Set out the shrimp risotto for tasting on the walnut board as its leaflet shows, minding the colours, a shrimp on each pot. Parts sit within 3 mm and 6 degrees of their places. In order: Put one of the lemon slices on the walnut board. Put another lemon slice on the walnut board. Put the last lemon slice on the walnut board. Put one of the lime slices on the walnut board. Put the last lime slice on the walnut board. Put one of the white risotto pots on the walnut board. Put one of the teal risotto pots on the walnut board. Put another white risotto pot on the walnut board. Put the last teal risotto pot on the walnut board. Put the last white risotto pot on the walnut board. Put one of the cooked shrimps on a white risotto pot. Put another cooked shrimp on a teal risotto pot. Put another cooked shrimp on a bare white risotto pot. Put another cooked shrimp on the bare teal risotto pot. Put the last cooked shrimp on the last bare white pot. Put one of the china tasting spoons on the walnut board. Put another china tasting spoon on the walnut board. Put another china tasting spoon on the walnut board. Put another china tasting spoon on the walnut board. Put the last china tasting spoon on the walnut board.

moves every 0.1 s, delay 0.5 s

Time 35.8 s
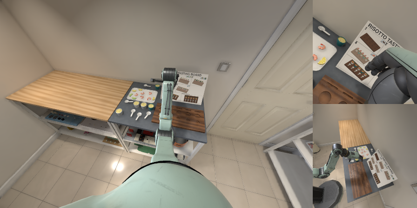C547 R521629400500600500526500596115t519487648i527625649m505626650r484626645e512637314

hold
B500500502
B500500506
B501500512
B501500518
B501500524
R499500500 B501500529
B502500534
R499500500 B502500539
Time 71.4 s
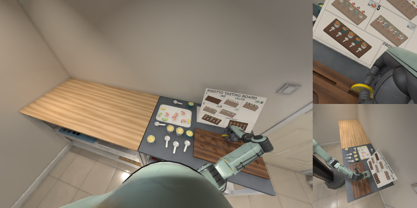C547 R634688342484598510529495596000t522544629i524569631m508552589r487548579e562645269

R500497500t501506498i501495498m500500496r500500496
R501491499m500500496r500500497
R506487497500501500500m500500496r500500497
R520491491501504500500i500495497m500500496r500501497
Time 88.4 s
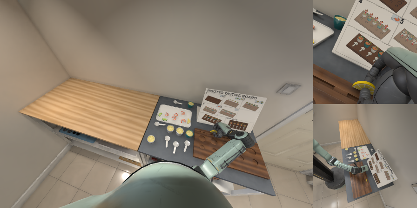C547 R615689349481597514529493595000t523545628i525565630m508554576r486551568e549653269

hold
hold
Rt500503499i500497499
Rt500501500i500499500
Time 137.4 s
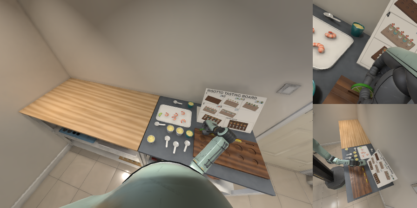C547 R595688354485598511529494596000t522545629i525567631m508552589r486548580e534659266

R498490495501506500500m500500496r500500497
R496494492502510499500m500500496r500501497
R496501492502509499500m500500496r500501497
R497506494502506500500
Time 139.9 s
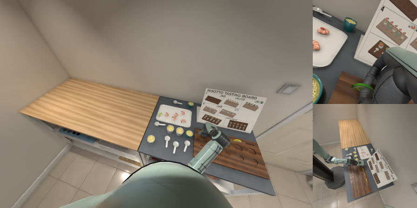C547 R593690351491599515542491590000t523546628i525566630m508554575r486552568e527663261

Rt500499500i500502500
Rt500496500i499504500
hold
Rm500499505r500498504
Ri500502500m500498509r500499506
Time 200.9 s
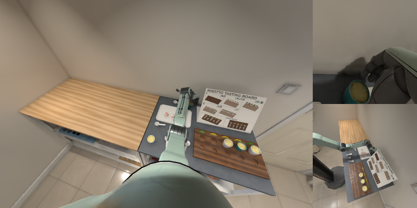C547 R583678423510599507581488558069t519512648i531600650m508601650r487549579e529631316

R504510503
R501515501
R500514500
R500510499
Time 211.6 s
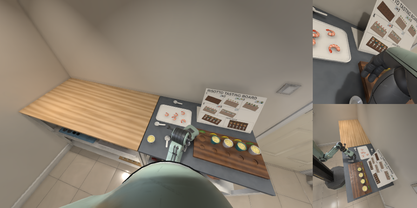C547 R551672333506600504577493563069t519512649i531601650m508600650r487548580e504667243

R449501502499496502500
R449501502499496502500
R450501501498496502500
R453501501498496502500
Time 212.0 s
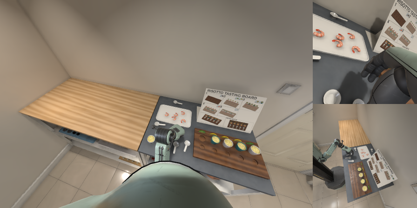C547 R529673334504600503574495567069t519512649i531601650m508600650r487548580e504667239

R461503502499497502500
R472506501499498502500
R486504501
R496502500
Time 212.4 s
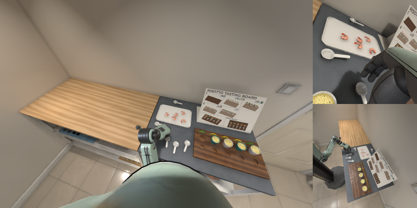C547 R507673334503600502570497571069t519512649i531601650m508600650r487548580e505667240

hold
R500500500
R500501500
R499507500
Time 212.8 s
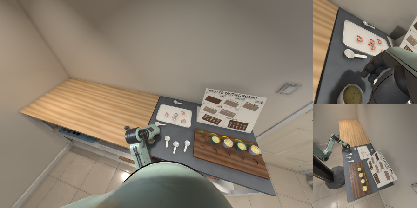C547 R492674334501600501568499573069t519512649i531601650m508600650r487548580e503667245

R499514500499499501500
R499517500
R500517500500500500500
R500514500
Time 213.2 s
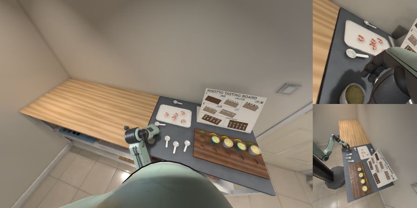C547 R491675335500600500568500574069t519512649i531601650m508600650r487548580e503667245

R500511500
hold
R500501500
hold
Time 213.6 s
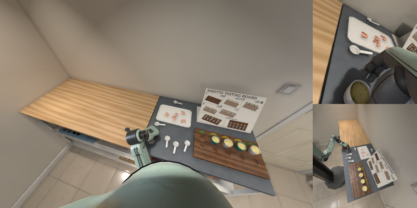C547 R491681335500600499567501574069t519512649i531601650m508600650r487548580e504667243

hold
Rt500503500i500497500m500497500
Rt500505500i500496500m500495500
Ri500496500m500495500
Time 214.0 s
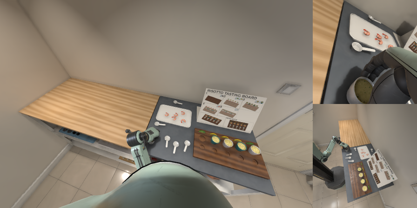C547 R491684335500600500567500574069t519512649i531601650m508600650r487548580e505667240

Rt500504500i500495500m500495500
Rt500504500i500495500m500495500
Ri500495500m500495500
Rt500504500i500494500m500495500
Rt500504500i500494500m500501500
Rt500501500i500499500m500499500
Rt501504499i500498499m500498499r500500499
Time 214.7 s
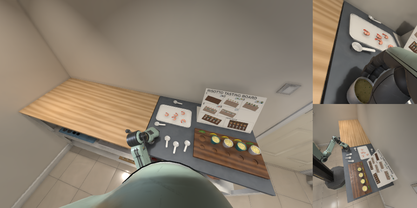C547 R491684335500600500567500574059t519517649i531596650m508595650r487548580e505667240

Rt501509499i499496499m500495499r500500496
Rt501511499i499494499m500495499
R500496500r500500496
R500489500t500511498i500493499m500495499r500500497
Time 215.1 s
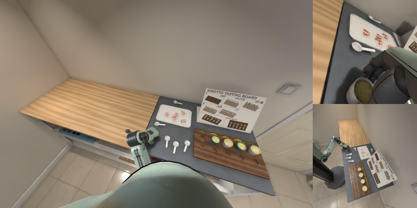C547 R491684335500600500567500574052t519520649i531590651m508591650r487548580e505667240

R507482500r500500497
R521479501500502500500r500500497
R535482502499503501500i499494499r500501497
R544490502499504501500
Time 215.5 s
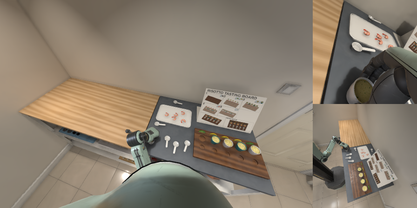C547 R491684335500600499567501574050t520521649i531590650m508590650r487549576e505667240

R549495502499504501500t501510499r500501497
R551497502499504501500
R551497502499505500500
R550497502499505500500r500501498
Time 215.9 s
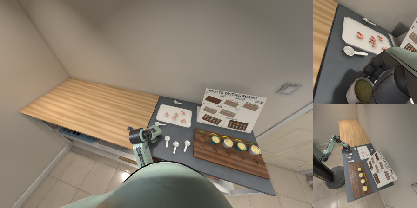C547 R497677335499600499569501573050t519521648i531590650m508590650r487549572e504667242

R550497502499504500500
R551497502499504500500
R551497502499504500500
R550497502499505500500
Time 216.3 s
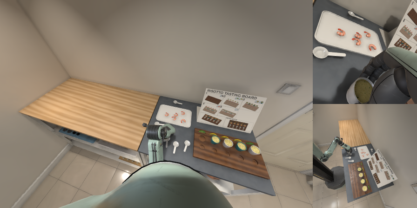C547 R519675336496600497573505568050t519521649i531590650m508590650r487550569e504667243

R550497503499505501500
R551497503499504501500
R551497502499504500500
R551497502499505500500
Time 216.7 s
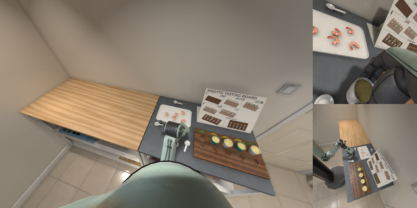C547 R541673336494600496577507564050t519521649i531590650m508590650r487551567e506667249

R550497502499505500500
R548499502499504500500
R538505502499503500500
R522513502500502500500
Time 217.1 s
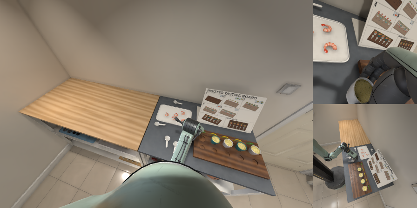C547 R564672337491599494581510558050t519521649i531590650m508590650r487551567e513665259

R509514501
hold
hold
hold
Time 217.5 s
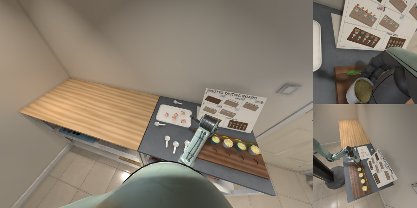C547 R585672338489599493584513553050t519521649i531590650m508590650r487551567e524662267

hold
R499504501499500498500
R499508502
R499508501499500499500
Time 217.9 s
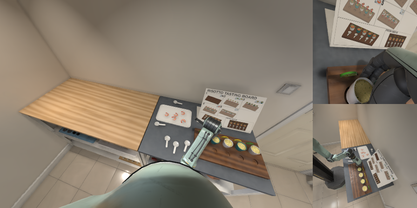C547 R589676338488599493584513552050t519521649i531590650m508590650r487551567e526662267

R500505500
R501503500
R502502501500500499500
R501501501501500497500
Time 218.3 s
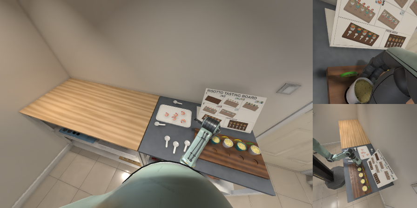C547 R589678339490599493585512552050t519521649i531590650m508590650r487551567e525662267

R499501500503500495500
R497501498505500494500
R496501498505500493500
R497502499
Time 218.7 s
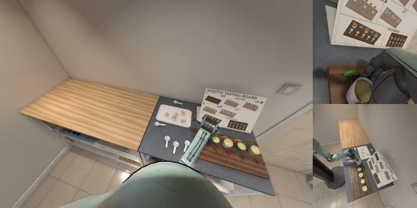C547 R589680339491599492585512552050t519521649i531590650m508590650r487551567e524662266

R498502499
hold
R500501500500500500500
hold
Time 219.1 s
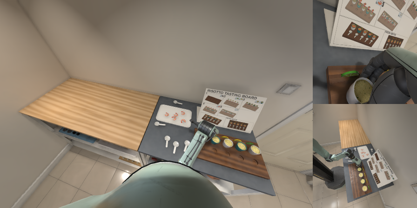C547 R589680339499600497585503552050t519520649i531589650m508589650r487551567e520664263

R500500500
hold
hold
Rt500506500i500497500m500498500
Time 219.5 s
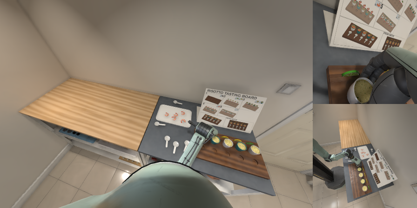C547 R588681338501600498585500552050t519521649i531589650m508590650r487551567e518664260

Rt500501500i500500501m500499500
Rt500499500i500501500m500501500
hold
Rt500499500i500501500m500501500
Rt500499500i500501500m500501500
Rt500495500i500505500m500506500r500500501
Ri500506500m500506500r500498506
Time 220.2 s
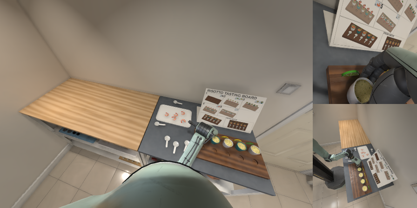C547 R589681338501600498585500552052t519519649i531591650m508591650r487551567e518664260

Rr500497507
Rt501499500r500498508
Rr500500506
Rr500500505
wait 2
R500486500
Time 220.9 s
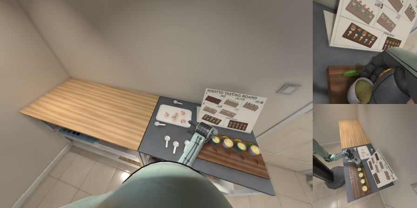C547 R589681338501600498585500552063t519514649i531597650m508597650r487549572e518664260

R499473503
R496473518
R494482533
R493499535
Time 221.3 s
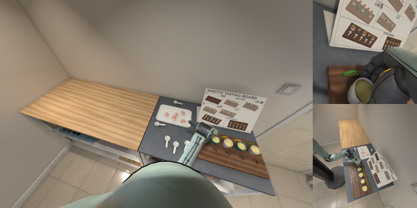C547 R589681338501600498585500552064t520514649i531597650m508597650r487548579e518664260

R494514527
R497513514
hold
hold
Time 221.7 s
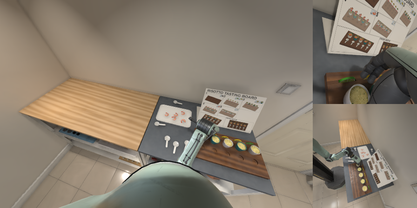C547 R588672342501600499585499552064t520514649i531597650m508597650r487548579e521663266

hold
hold
hold
hold
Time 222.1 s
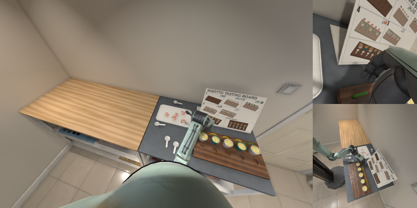C547 R586675353501600498585500552064t520514649i531597650m508597650r487548579e522661271

hold
R500501500i499502500m500499500
Rt500494501i497509501m499487495
R500500500t500484501i494515501m498465475
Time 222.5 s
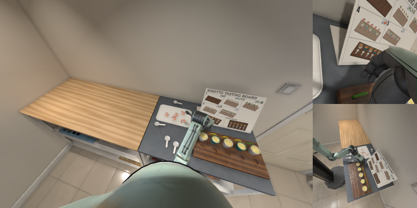C547 R586675353501600498585500552064t520514649i531597650m508597650r487548579e522661271

Rt500480500i493521499m499459453
Rt500480498i493518497m501472449
Ri494512497m501489470
Rm501497490
Rm500500495
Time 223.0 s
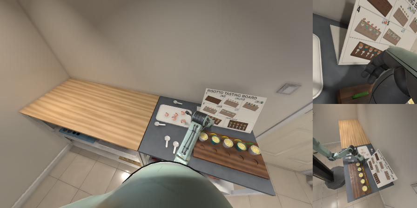C547 R586675353501600498585500552066t520511649i529603651m508589647r487548579e522661271

Rt500499500
R497501502t500502501i500496501
R492501505501498500500t500506501i500493502
R486502508501497501500t500509501i500491501
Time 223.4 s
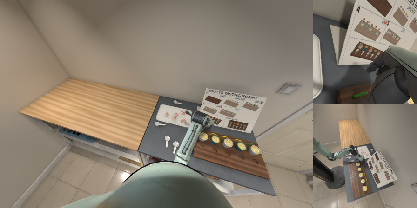C547 R586675353501600498585500552081t519488648i520625648m507552594r487548579e522661271

R482504512501496501500t500510500i500490500
R481505516502494501500t500511500i500490500
R481505519503493502500t500511500i500490500
R483504520502494502500t500511500i500490500
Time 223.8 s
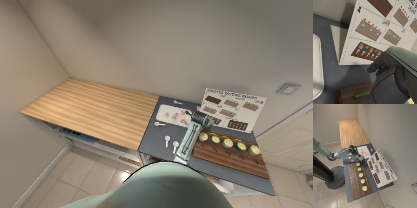C547 R585675354501600499585500552080t519489648i520623649m507553590r487548579e522661271

R483504521502494502500t500510496i500489493
R484505521503494502500t500510489i500489488
R484505521503493502500t502510484i502491484
R485505522503493503500t501506487i501497492
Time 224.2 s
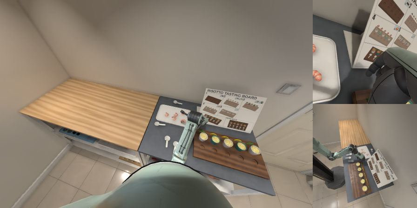C547 R577677360500600501581500559060t520502649i520610650m507553590r487548579e520661271

R488505524502494503500t501505490i501497492
R491505525502494502500i501497496
R493505526502493502500
R495505526503493502500t501501499
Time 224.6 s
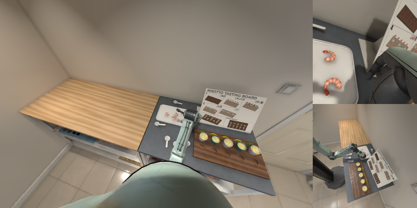C547 R569679369497600504575500566038t520516642i520594641m507553590r487548579e519661274

R498504526503494502500
R500504527502494502500
R502505527502494503500
R503506525502495502500
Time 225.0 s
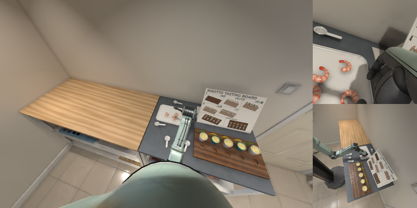C547 R564682380492600506568501574029t521523629i522589631m507553590r487548579e520659278

R503506522502496502500
R502507516502497501500
R501510508
R500509503501499500500
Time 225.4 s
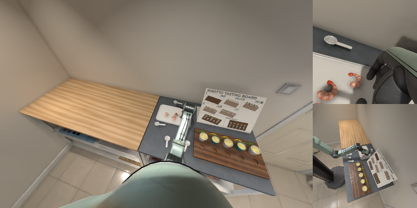C547 R563684393488599507560501580028t522523629i522589630m507553590r487548579e523656286

hold
R501500499
hold
hold
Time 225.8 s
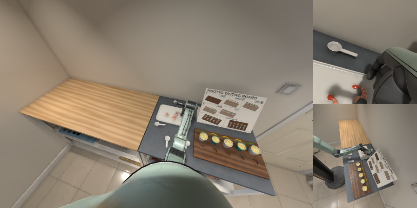C547 R564687401485599508555501583028t522524629i522589630m507553590r487548579e526651292

hold
R499501500
R499504500
R499509500
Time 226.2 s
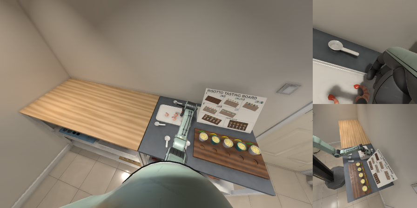C547 R564689402485599509554501584028t522523629i522589630m507553590r487548579e526652292

R500512500
R500511500
R500507499
R500503499
R500501500
hold
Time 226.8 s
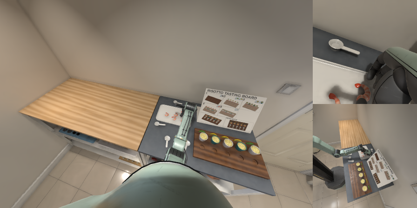C547 R563691402485599509554501584028t522524629i522589630m507553590r487548579e526652291

hold
Ri500498500
Rt500504500i501495500
hold
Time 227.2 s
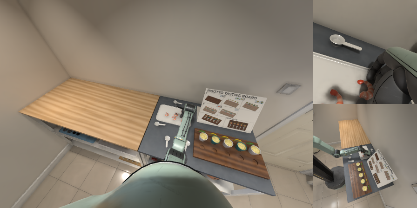C547 R563694401485599509554501584028t522524629i522589630m507553590r487548579e525652291

Rt500505500i501495500
Rt500504500i500495500
Ri500495500
Rt500500499i500499499
Rt500501499i500497498m500500497r500501498
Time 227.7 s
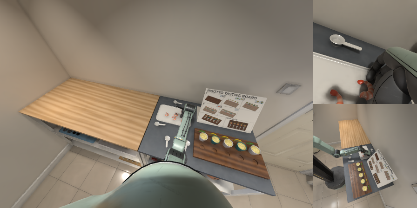C547 R563694402485599509554501584025t522525629i523586630m507553590r487548579e525652291

R500499500t500502499m501500496r500500496
R500492500t500504499i500496499
R501483499t500504499i501495499m500500496r500500496
R503473495500501500500t500505499i501494499m500500496r500500497
R506467488500502500500t500505499i501493498m500500496r500500497
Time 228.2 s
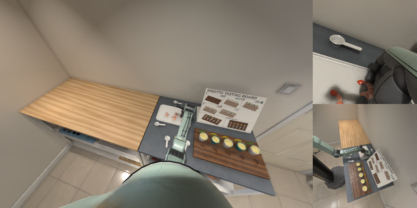C547 R563694402485599509554501584020t522528629i523582631m507553590r487548579e525652291

R512472474500503500500t500506498i501493497m500500496r500501497
R518482460500504501500
R521491454499505501500i501493497m500500496r500501497
R523496453499506500500
